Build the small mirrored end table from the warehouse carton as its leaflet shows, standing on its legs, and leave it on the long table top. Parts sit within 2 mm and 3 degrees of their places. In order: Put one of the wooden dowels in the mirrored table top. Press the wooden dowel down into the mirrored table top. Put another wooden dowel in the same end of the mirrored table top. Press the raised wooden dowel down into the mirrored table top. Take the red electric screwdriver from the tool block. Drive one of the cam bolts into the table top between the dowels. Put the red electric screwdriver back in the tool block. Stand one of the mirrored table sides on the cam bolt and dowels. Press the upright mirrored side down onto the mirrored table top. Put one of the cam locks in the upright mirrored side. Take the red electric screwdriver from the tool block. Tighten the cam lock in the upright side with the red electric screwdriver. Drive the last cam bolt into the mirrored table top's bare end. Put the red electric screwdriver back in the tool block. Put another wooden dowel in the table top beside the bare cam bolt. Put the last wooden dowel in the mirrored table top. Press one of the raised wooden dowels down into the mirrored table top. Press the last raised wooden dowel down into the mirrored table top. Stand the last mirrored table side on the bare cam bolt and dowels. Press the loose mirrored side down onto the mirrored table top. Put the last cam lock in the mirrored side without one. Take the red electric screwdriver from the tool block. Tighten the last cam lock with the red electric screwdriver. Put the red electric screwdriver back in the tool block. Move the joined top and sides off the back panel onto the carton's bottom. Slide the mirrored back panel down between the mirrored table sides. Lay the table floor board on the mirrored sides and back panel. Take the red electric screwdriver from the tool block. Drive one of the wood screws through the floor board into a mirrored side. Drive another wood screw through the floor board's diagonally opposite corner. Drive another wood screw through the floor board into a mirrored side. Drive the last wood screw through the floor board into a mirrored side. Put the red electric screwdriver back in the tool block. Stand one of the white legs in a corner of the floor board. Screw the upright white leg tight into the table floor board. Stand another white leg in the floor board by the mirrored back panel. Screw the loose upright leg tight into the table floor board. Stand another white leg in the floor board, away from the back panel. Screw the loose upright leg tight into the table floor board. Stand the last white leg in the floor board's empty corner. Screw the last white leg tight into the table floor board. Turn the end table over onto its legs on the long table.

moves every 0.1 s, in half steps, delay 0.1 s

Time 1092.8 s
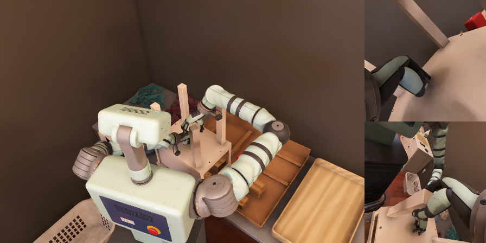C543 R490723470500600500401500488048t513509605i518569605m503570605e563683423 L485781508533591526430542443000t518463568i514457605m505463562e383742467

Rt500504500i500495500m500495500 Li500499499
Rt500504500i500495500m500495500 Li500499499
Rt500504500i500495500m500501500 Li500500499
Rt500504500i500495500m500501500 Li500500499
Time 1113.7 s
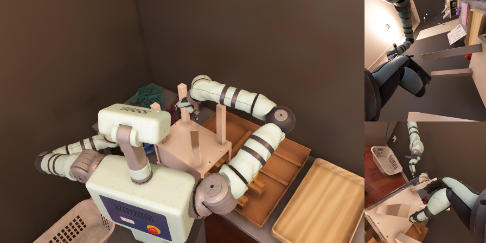C543 R485699470512598513410505544072t513497604i518582606m503582605e562663416 L444734482576532556435547560000t518463568i514459605m505463562e333725437

R516482508525450512500 L438448467547532494500e482492460
R520484510530454512500 L438448467546534494500
R522486511535456515500 L442450469543532494500
R525488512537460516500 L447452472540528495500
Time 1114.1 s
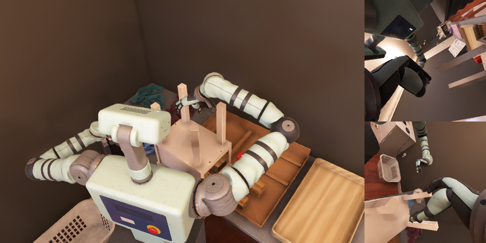C543 R488695473494594533401492507072t513497604i518582606m503582605e568675416 L430722474589512544455522586000t518463568i514459605m505463562e328721427

R533492514541466516500 L461462476531522495500
R537496516545470518500 L475474483521516497500
R541500516547474517500 L488486492512508499500
R547504517550480516500
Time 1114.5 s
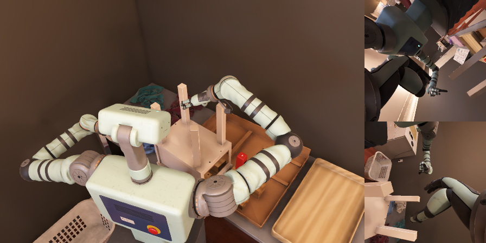C543 R493693478471578556405482475072t513497604i518582606m503582605e572691413 L421714469595501530470501595000t518463568i514459605m505463562e326718424

R552508517553486515500 L501496498
R555514516554492513500
R558520513555498511500
R561524512555504510500
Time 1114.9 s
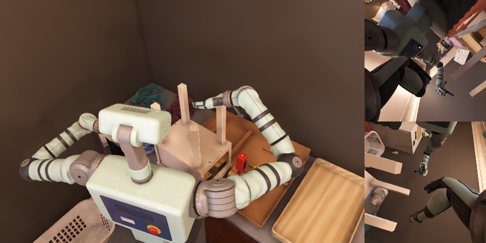C543 R506695483455542579411486457072t513497604i518582606m503582605e573716404 L421713469596501529471500596000t518463568i514459605m505463562e326718424

R561528508555510507500
R560530505549514504500
R547524503537514503500
R530516502524510501500
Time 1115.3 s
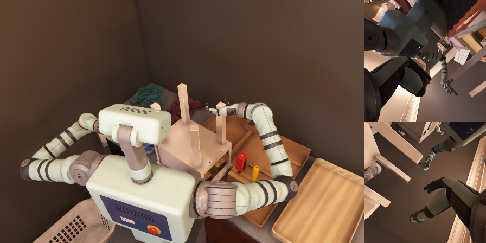C543 R519700486460507591408497460072t513497605i518582606m503582605e569734395 L421713469596501529471500596000t518463568i514459605m505463562e326718424

R514506498
R504498497504502500500e503500495
hold
R499498497
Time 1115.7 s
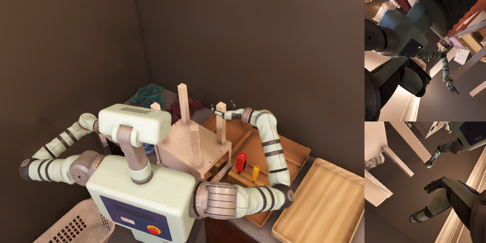C543 R522702486463500593407500463072t513497605i518582606m503582605e568737394 L421714469596500529471500596000t518463568i514459605m505463562e326718425

hold
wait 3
Lt500500501i500498500
Lt499501513i499487503m500499506
Lt497514531i500471504m499494525
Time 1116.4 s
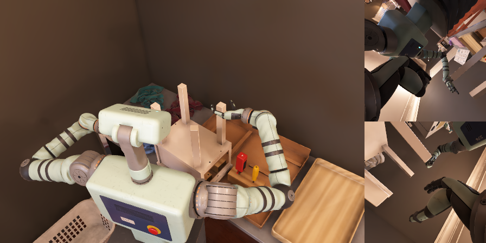C543 R522702486463500593407500463072t513497605i518582606m503582605e568737394 L421714469596501529471500596000t518463568i514459605m505463562e326718425

Lt496538535i502463501m498471540
Lt497543523i503466497m499454534
Lt498534507i504478496m499458518
Lt499518499i502488497
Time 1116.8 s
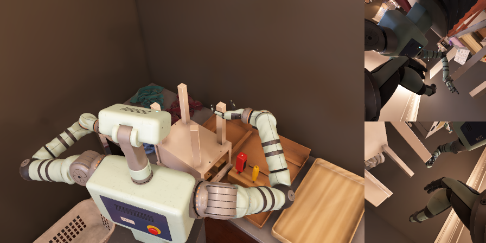C543 R522702486463500593407500463072t513497605i518582606m503582605e568737394 L421714469596501529471500596048t514492605i515423607m504440602e326718425

Lm500487500
Lt500504499
Lm500495500
hold
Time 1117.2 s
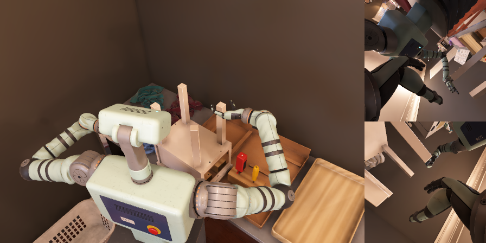C543 R522702486463500593407500463072t513497605i518582606m503582605e568737394 L421714469596500529471500596081t513509604i517411604m503412605e326718425

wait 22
Lt507496502i501496499m500499500
Lt532477500i502487494m500491498
Lt549451489i503477485m500481496
Lt542430471i504474480m500472489
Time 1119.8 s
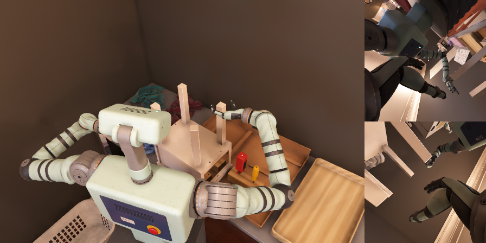C543 R522702486463500593407500463072t513497605i518582606m503582605e568737394 L421714469596501529471500596081t532500605i519404601m503405605e326718425

Lt508424460m500471482
Lt486444468
Lt484472483
Lt488492498i499501501m500499499
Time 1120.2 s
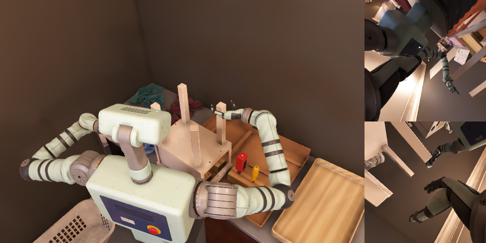C543 R522702486463500593407500463072t513497605i518582606m503582605e568737394 L421714469596501529471500596027t556419565i522384586m503374588e326718424

Lt495506506i494521515m500521514
Lt492518510i492549522m500566514
Lt484530508i495566515m501585483
Lt475538500i498554504m502564463
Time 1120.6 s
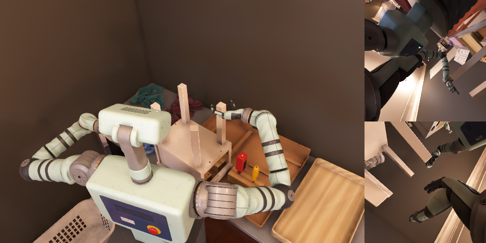C543 R522702486463500593407500463072t513497605i518582606m503582605e568737394 L421714469596500529471500596000t545426572i515416606m503417605e326718425

Lt476531495m502528465
Lt485520495i500509498m501505485
Lt493508498i500502499m500502494
Rt500501500m500499500 Lt498503499i500502500m500501496
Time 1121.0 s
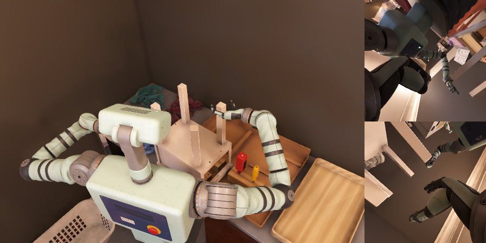C543 R522702486463500593407500463072t513497605i518582606m503582605e568737394 L421714469596501529471500596000t521460569i514456606m505463566e326718425

R496496494496504503500t500505500i500496500m500495500 L507502499496496500500t497502499i500504499
R493496492490510506500 L515510505488492501500i500502500
R485498490480520513500t500505500m500495500 L530522512477484502500i500502500
R476500486472528520500t500503500i500497500m500496500 L546534520465476503500
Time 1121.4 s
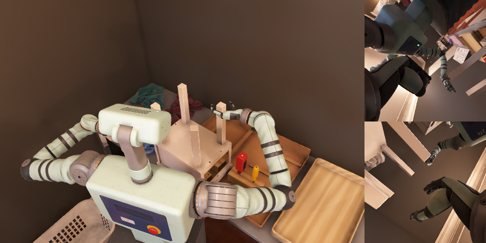C543 R520702486471506596404493472063t513502605i518578606m503577605e569736391 L424717471594504535465509593000t518462568i514459605m505464563e327720425

R471500481468534524500t500501500i500501500m500499500 L556540526458470504500
R470500480465536525500t501517499i500490500m500495499e535454475 L562544528455466505500
R468498480464536527500t500501500i500498500m500499500e518470495 L562546528455466505500
R467496481464536527500e489504522 L561546530453466506500
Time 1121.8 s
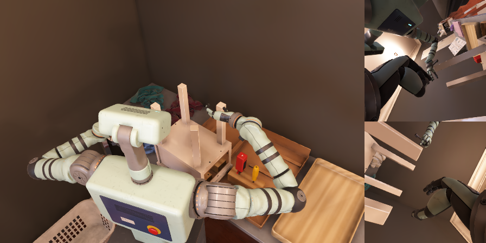C543 R515703483492525596404474498051t513510605i518573606m503573605e575730386 L436726478585518550447533578000t517463568i514460605m505464563e329723430

R470496485464538527500 L562546533451466505500
R472498488464540527500m500501500 L562546533453466506500
R470498488463540529500 L562548533453466506500
R471496486463540529500 L564546534453466506500
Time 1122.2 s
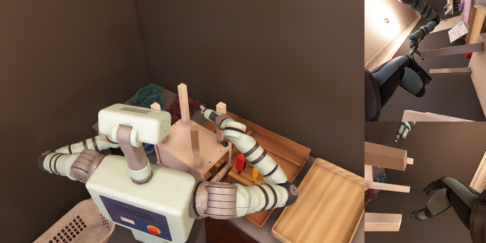C543 R509704480511551586415459535058t513504605i518575606m503574605e570732394 L449738486570541558430554547000t517462568i514460605m505464563e336726440

R473498487464540527500 L564544534453466506500
R473498487463538526500 L562544533453466506500
R472498484463538526500 L563546536453466506500
R474500485463540526500 L564546534453466506500
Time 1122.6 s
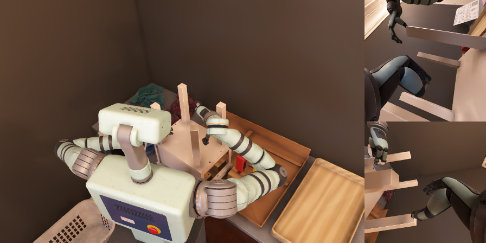C543 R503705477520575563439459568058t513504605i518575606m503575605e564727410 L463749494554563556422562506000t517463568i514460605m505464563e347727456

R473500487463540529500 L564546534452466507500
R475498488463538529500 L564546534452468507500
R475498488463538526500 L562546533455468505500
R475500488463538526500 L557546533458470504500
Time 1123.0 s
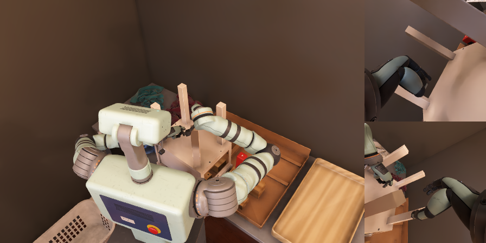C543 R496707473516594530475475593058t513504605i518575606m503575605e559708425 L478763503538584538424552461000t517463568i514460605m505464563e370734469

R478502487464538527500 L546544525467476504500
R479506488467536526500 L531542513478484505500
R481514488474526521500e491470509 L517540506487490503500
R487524491484516514500e493508505 L505536503
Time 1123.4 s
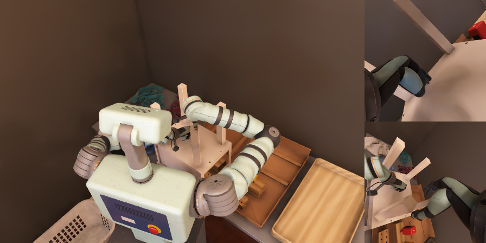C543 R492709471504600506501494600058t513504605i518575606m503575605e558695428 L485772507532591527429542443000t517463568i514460605m505464563e380737470

R494534495492508507500 L501530498
R497538496 L499524497
R499536497 L499518497
R500532496500500500500 L501514498
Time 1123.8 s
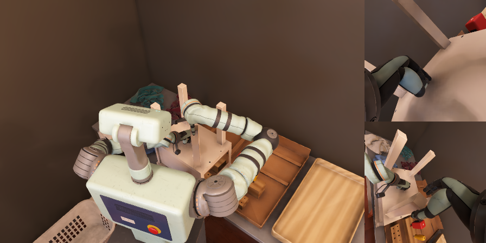C543 R491717470500600500506500600058t513504605i518575606m503575605e557698429 L485779507531591526430541442000t517463568i514460605m505464563e382741468

R500524496 L501510498
R501514498 L499512497i500501500
R500508500e496518500 L499516497
R502502501 L500516500
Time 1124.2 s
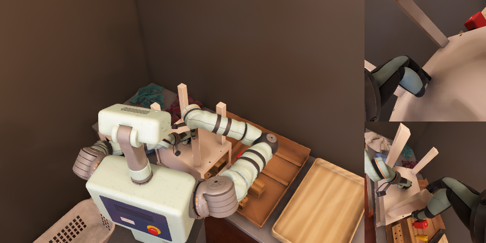C543 R490722469500600500506500600058t513504605i518575606m503575605e557704428 L485780507532591527430542442000t517463568i514458605m505464563e383742467

L502516501i500502499
hold
hold
Li500502499
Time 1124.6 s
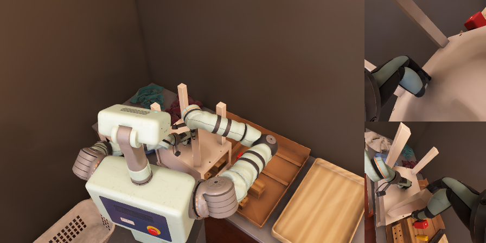C543 R491722469500600500506500600058t513504605i518575606m503575605e557705428 L485780507532591527430542442000t517463568i514459605m505464563e383743467

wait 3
Li500501500
R502498501
R503498504
Li500501500
R502498501 L502516501
hold
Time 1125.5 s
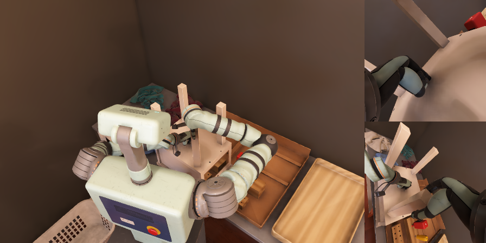C543 R491722470500600500506500600058t513504605i518575606m503575605e557705428 L485780507532591527430542442000t517463568i514459605m505464563e383743467

Rt500501500i500501500m500499500
Rt500505500i500497500m500495500 Li500502499
hold
Rm500495500
Rt500504500i500497500m500495500 Li500501500
Rt500504500i500497500m500495500
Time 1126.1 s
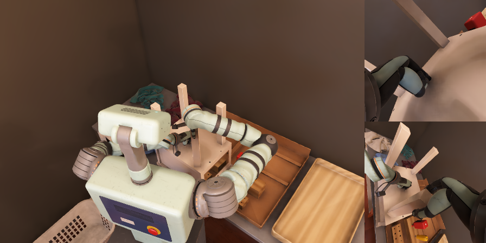C543 R491722470500600500506500600050t513508605i518572606m503570605e557705428 L485780507532591527430542442000t517463568i514460605m505464563e383743467

Rt500504500i500496500m500495500
Rt500504500i500496500m500495500
Rt500504500i500496500m500495500 Li501502499
Rt500504500i500495500m500495500 Li501503499
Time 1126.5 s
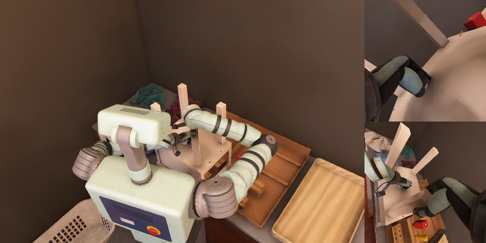C543 R491722469500600500506500600041t513512605i517568606m504564605e557705428 L485780507532591527430542442000t517463568i514458605m505464563e383743467

Rt500504500i500495500m500500499
Rt500504500i500494500m500501500 Li500502499
Rt500504500i500494500 Li500504498
Rt500504500i500498500
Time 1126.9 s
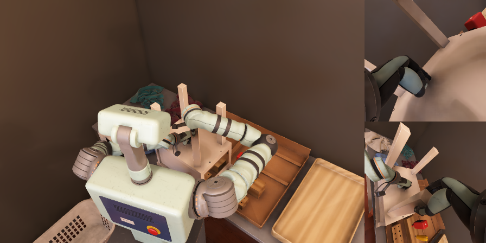C543 R491722470500600500506500600033t513517605i517563606m503563605e557705428 L485780507533591527430542442000t517463568i515458605m505464563e383743467

Rt500502499i500496499m500499499
Rt502524492i500481494m500491497
Rt505541479i499469487m500484494 Li501505498
Rt507549468i499463481m501481492
Rt507548469m501482493
Ri498463481m500481493 Li501506498
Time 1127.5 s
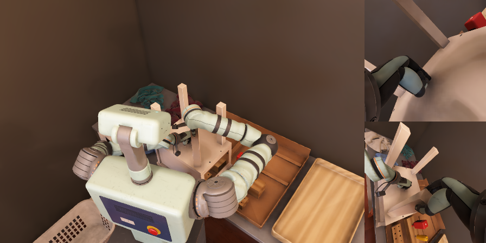C543 R491722470500600500506500600027t514521604i519560605m504561604e557705428 L485780507533591527430542442000t517463568i514458605m505464563e383743467

hold
hold
hold
R502498501500484500500
R502498501500466500500 Li501507498
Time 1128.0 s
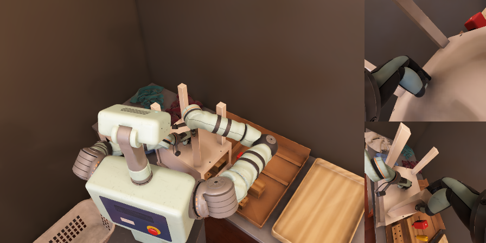C543 R491722470500600500504500600027t513521604i517560605m502561605e557707427 L485780507533591527430542442000t517463568i514459605m505464563e383743467

R502498501500460500500e496556485
R500498500500462500500
R498498499502476501500t502548468m502485494
R498498499502490501500
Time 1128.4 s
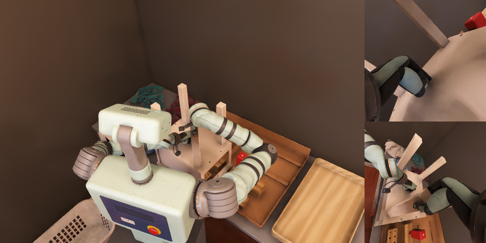C543 R491722470500600500479500598025t520521604i516561605m502558604e557715425 L485780507532591527430542442000t517463568i514460604m505464563e383742467

hold
Rt497547469i501462481m502486494
R496498498500494500500
R496498498500472500500
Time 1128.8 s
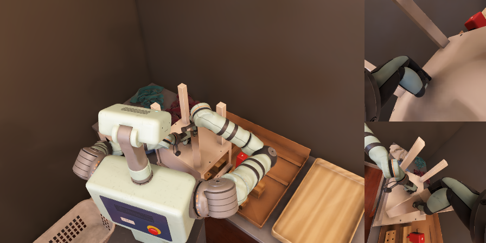C543 R491722470500600500476500597025t521521604i516561605m502557604e557717424 L485780507532591527430542442000t517463568i514460605m505464563e383742467

R496498498500446500500e487544491
R496498498500434500500t494547469i501461480
R495496497500430500500e479536496
R493496496498430499500t488545469i503460479
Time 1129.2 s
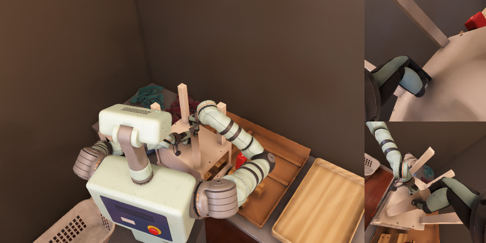C543 R492722470500600500447500585022t528524603i513561605m502555604e555724423 L485780507532591527430542442000t517463568i515461604m505464563e382742467

R495498497497430501500e479514507 Li501504499
R498498499499432502500t495547469i500461480m502484493
R501498503500432500500t503547470i499463481m501481492 Li501505498
R504498506501434498500i498466482e483486521 Li500504499
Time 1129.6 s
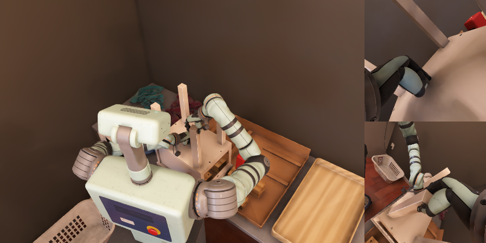C543 R490722469499600500409499541026t501521602i519557605m505562605e550727424 L485780507532591527430542442000t517463568i515459605m505464563e383742467

R503498508500440500500t516546472i497469484
R503496508499462497500t519546473i497470485m499479492
Rt521546472 Li501505498
hold
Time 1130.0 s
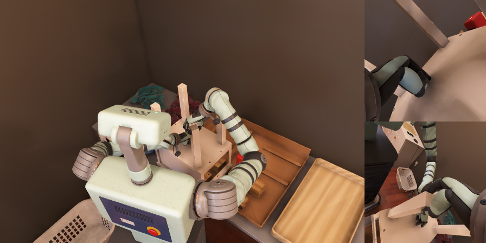C543 R491722468499600500400499507024t497522601i519555605m506562605e548725427 L485780507532591527430542442000t517463568i514459605m505464563e383742467

R501498507501500498500t521547471i497470484
Rt522547471 Li501504499
hold
R501498507t521548469i497469483
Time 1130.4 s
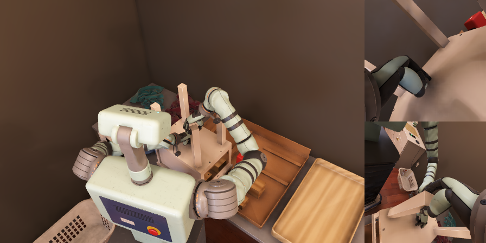C543 R491722469499600500400499506025t501521602i520556605m507561605e548725427 L485780507532591527430542442000t517463568i515460605m505464563e383742467

hold
R501498503500500500500t520549468i497468483m497480492
Li500505498
hold
